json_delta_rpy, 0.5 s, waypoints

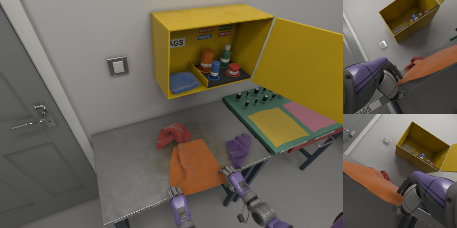R 476 -193 -4, 72 9 -69, 70 -1 72, 37, tips 15 20 124, 21 72 125, 4 72 125, -13 72 122. L 478 49 0, 71 -7 -70, -70 0 -71, 36, tips 15 -22 125, 21 -72 126, 3 -72 126, -13 -72 122. Base. Camera 198 211 824, 65 -29 -70, -39 -92 2

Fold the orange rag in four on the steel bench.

{"right": {"position": {"x": -7.2, "y": 0.6, "z": 3.7}, "grip": 0.23, "thumb": {"thumb_x": 0.1, "thumb_y": 7.1, "thumb_z": 0.0}, "index": {"index_x": 0.0, "index_y": -9.6, "index_z": 0.0}, "middle": {"middle_x": 0.0, "middle_y": -9.3, "middle_z": 0.2}, "ring": {"ring_x": 0.0, "ring_y": -11.5, "ring_z": 0.0}}, "left": {"thumb": {"thumb_x": 0.3, "thumb_y": 0.5, "thumb_z": 0.2}, "index": {"index_x": 0.3, "index_y": -0.2, "index_z": 0.5}, "middle": {"middle_x": 0.0, "middle_y": -0.3, "middle_z": -0.5}, "ring": {"ring_x": -0.2, "ring_y": -0.4, "ring_z": 0.2}}, "base": {"forward": 0.2, "left": -0.1, "turn_left": 0.0}}
